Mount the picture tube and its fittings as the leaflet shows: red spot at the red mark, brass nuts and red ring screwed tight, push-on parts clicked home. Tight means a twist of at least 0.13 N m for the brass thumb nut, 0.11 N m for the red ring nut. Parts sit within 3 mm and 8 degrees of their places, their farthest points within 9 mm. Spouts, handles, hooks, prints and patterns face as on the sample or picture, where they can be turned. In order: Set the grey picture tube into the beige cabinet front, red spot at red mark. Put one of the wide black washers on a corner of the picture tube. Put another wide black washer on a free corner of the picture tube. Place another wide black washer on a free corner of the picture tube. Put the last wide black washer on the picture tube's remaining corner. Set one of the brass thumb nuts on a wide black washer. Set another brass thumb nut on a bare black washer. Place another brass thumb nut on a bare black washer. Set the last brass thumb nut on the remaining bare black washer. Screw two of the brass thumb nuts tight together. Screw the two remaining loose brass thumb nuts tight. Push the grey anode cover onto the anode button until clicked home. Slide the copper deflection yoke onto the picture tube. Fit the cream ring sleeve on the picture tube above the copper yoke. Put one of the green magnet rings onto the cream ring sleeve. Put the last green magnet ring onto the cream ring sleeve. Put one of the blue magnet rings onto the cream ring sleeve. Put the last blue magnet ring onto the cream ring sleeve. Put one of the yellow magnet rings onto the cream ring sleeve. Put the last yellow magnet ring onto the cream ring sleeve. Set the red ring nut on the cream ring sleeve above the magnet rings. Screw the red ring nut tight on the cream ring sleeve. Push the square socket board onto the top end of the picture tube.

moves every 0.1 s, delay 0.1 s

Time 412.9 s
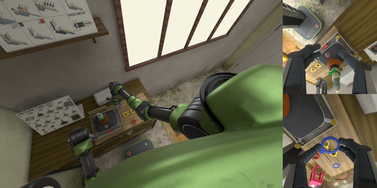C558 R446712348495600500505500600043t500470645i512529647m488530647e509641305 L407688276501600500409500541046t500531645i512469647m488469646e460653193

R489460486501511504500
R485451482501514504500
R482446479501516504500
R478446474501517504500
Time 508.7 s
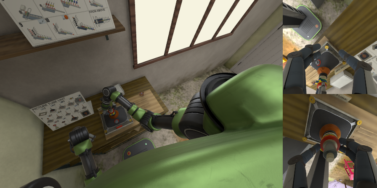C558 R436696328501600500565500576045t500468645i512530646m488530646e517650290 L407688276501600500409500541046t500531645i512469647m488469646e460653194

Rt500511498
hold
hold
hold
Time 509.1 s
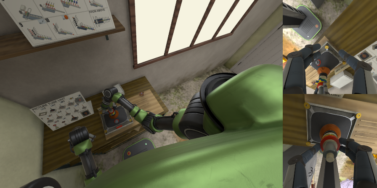C558 R436696328500600500578500563045t500468645i512530646m488530646e519651288 L407688276501600500409500541046t500531645i512469647m488469646e460653194

R501499500500508500500
R501499500500515500500
R501499500500521500500
R501498500500523500500
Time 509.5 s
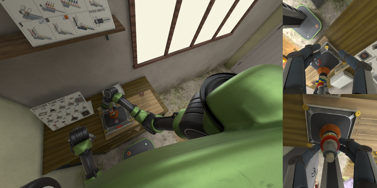C558 R436696328500600500583500556045t500468645i512530646m488530646e520651288 L407688276501600500409500541046t500531645i512469647m488469646e460653194

R501499500500518500500
hold
hold
hold
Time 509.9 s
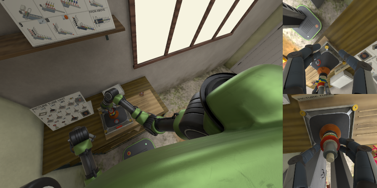C558 R436696328500600499591500541045t500468645i512530646m488530646e522652286 L407688276501600500409500541046t500531645i512469647m488469646e460653194

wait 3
R502498499
hold
R502498500
hold
hold
Rt500506499i500497499m500496499
R502497499t500501500i500501500m500500501
Rt500499500i500502500m500502500
R502497499501500500500t500498500i500503500m500503500
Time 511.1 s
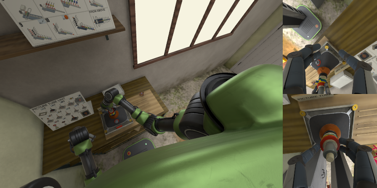C558 R436695328500600499591500541047t500467646i512531646m488531647e522652286 L407688276501600500409500541046t500531645i512469647m488469646e460653194

R501499500500491500500t500497500i500503500m500503500
R501501500500481500500m500503500
R501501500500469500500
R501501499500461500500i500502500
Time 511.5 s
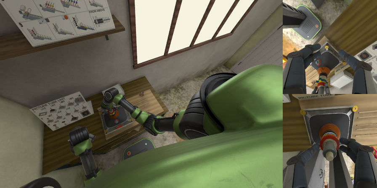C558 R436695328500600500586500551053t500464646i512534646m488534647e520652287 L407688276501600500409500541046t500531645i512469647m488469646e460653194

R501500499500460501500m500501500
R501499499499465501500
R501499499499476501500
hold
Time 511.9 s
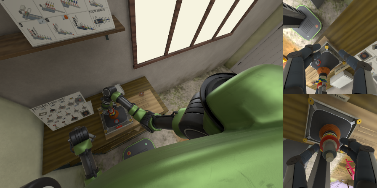C558 R436696328500600500558500581054t500463646i512535646m488535647e516649291 L407688276501600500409500541046t500531645i512469647m488469646e460653193

R501499499500495500500
hold
hold
Rt500504500i500496500m500496500
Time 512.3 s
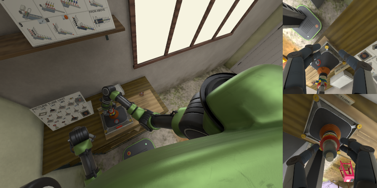C558 R436696328500600500552500585055t500463646i512535646m488535647e515649292 L407688276501600500409500541046t500531645i512469647m488469646e460653194

Rt500505500i500495500m500495500
R502500499t500505500m500495500
Rt500501500i500495500m500494500
Ri500500501m500494500
Rt500504499i500498500m500498499
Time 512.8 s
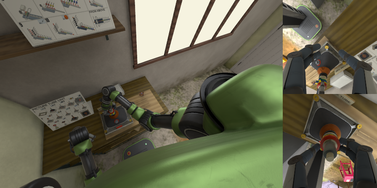C558 R437696328500600500552500585047t500466646i512531647m488529647e515649291 L407688276501600500409500541046t500531645i512469647m488469646e460653194

Rt500509498i500495499m500496499
Rt500513497i500492498m500493498
Rm500492498
Ri500492498m500491498
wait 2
R501499500500502500500
R501498500500510500500
R501498500500519500500
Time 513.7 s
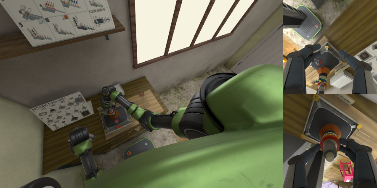C558 R437696328500600500553500585045t500468645i512530646m488529647e515649291 L407688276501600500409500541046t500531645i512469647m488469646e460653194

R501498500500527500500
R502498500500529500500
R502498499500523500500
hold
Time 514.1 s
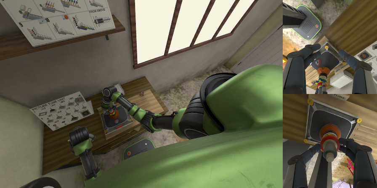C558 R437696328500600500573500569045t500468645i512529646m488530647e519651289 L407688276501600500409501541046t500531645i512469647m488469646e460653193

hold
hold
hold
R502498499500509500500
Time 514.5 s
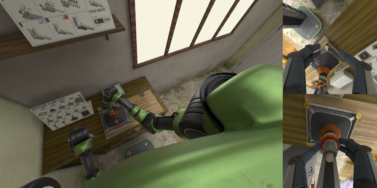C558 R437696328500600500577500564045t500468645i512529646m488530647e519651288 L407688276501600500409501541046t500531645i512469647m488469646e460653193

R502498499500516500500
R502498499500522500500
R502498499500524500500
R502498499500519500500
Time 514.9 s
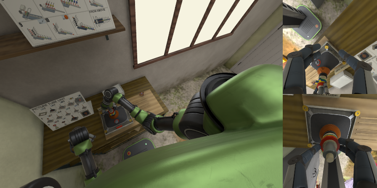C558 R437696328500600500584500554044t500468645i512529646m488530647e521652287 L407688276501600500409501541046t500531645i512469647m488469646e461653193

hold
hold
hold
hold
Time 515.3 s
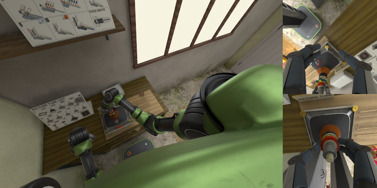C558 R436696328500600500591500542044t500468645i512528646m488530647e522652285 L407688276501600500409501541046t500531645i512469647m488469646e461653193

Ri500495499
Rt500505499i500498499m500495499
Rt500499500i500501500m500501500
Rt500498500i500502500m500502500
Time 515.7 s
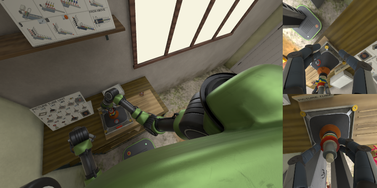C558 R436696328500600500591500541045t500468645i512529646m488531647e522652285 L407688276501600500409501541046t500531645i512469647m488469646e461653193

Rt500497500i500503500m500503500
Rt500497500i500504500m500504500
Rt500497500
Rt500499500i500504500m500503500
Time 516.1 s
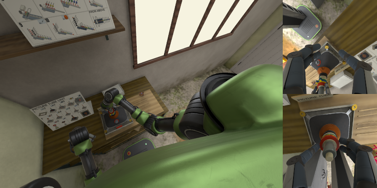C558 R436695328500600499592500540052t500464645i512532646m488534647e522653285 L407688276501600500409500541046t500531645i512469647m488469646e460653194

hold
hold
hold
R501491499
R501482502
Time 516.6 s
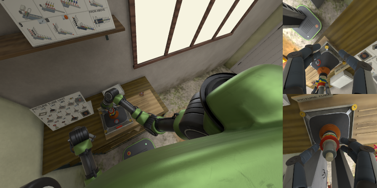C558 R436695328500600499592500540055t500463645i512535646m488536647e522653285 L407688276501600500409500541046t500531645i512469647m488469646e460653194

R502475514
R502476530
R503485549
R505497562
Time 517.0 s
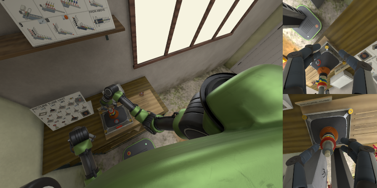C558 R437688334500600500592500540055t500463645i512535646m488536647e520652288 L407688276501600500409500541046t500531645i512469647m488469646e460653194

R509506569
R512509571
R517510570501501500500
R522511569
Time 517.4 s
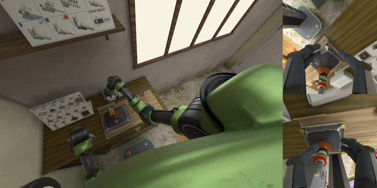C558 R439690355500600499592500540055t500463645i512535646m488536647e515646299 L407688276501600500409500541046t500531645i512469647m488469646e460653193

R528512567
R533512564
R541512559500501500500
R547512554
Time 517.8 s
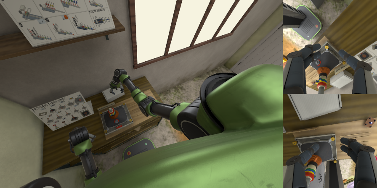C558 R448694377500600499592500539055t500463645i512535646m488536647e514640312 L407688276501600500409500541046t500531645i512469647m488469646e460653193

R555513547501502500500
R560512541
R564512534
R567511529500501500500
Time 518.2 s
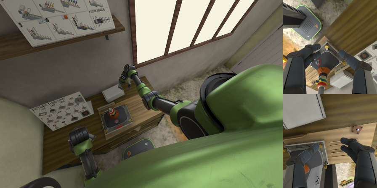C558 R465698392500600500593500537055t500463645i512535646m488536647e519636320 L407688276501600500409500541046t500531645i512469647m488469646e460653193

R569511523500501500500
R570511519
R568511515500501500500
R563509513
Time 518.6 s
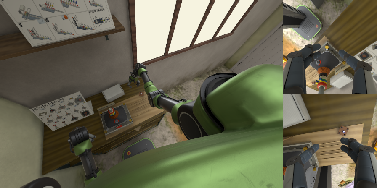C558 R489703400499600500593501536055t500463645i512535646m488536647e530636324 L407688276501600500409500541046t500531645i512469647m488469646e460653193

R551507510500501499500
R537504508
R521502504
hold
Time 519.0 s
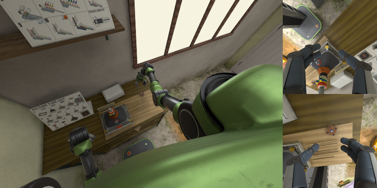C558 R503705403500600499593500536055t500463645i512535646m488536647e535637325 L407688276500600500409500541046t500531645i512469647m488469646e460653193

hold
hold
hold
hold
hold
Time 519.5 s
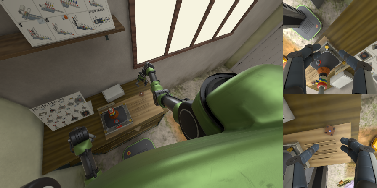C558 R504705404500600499593500536055t500463645i512535646m488536647e536636326 L407688276500600500409500541046t500531645i512469647m488469646e460653193

R499499498
hold
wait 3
R500501499 L500501499
R500505499e500506500 L500506499e499507501
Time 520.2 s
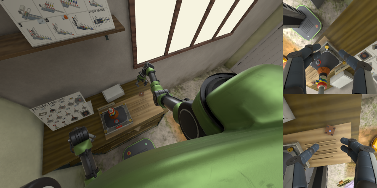C558 R504705403500600499593500536055t500463645i512535646m488536647e536636326 L407688276500600500409500541046t500531645i512469647m488469646e460653193

R500513499e500514500 L500514499e499515501
R500521499e500523500 L500522499e500523501
R500529499e500526501 L500530499e500527500
R500532499e500527501 L500533499e500528500
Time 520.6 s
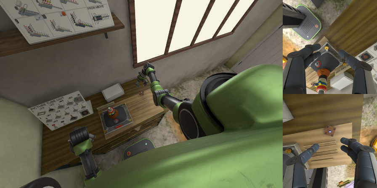C558 R504705403500600500593500536055t500463645i512535646m488536647e536636326 L407688276500600500409500541046t500531645i512469647m488469646e460653193

R500533499e500527501 L500533499e500528499
R500530499e500527501 L500530499e500528500
R500528499e500528501 L500528499e500528500
R500527499e500528500 L501527499e500529501
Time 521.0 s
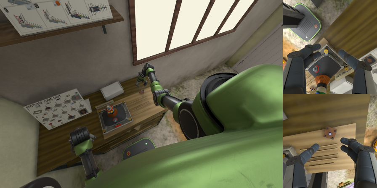C558 R504707403500600499593500536055t500463645i512535646m488536647e536635326 L407690276500600500409500541046t500531645i512469647m488469646e460651193

R500528499e500529500 L501528499e500529501
R500528499e500529500 L500528499e499529501
R500528499e500529500 L500529499e500529501
R500527499e500529500 L500528499e500529501
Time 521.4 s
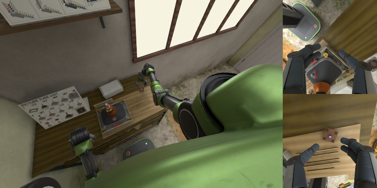C558 R504707403500600500593500536055t500463645i512535646m488536647e536636326 L407690276500600500409500541046t500531645i512469647m488469646e460652193

R500525499e500529500 L500526499e499529501
R500520499e500529499 L500521499e499529502
R500513499 L500513499
hold
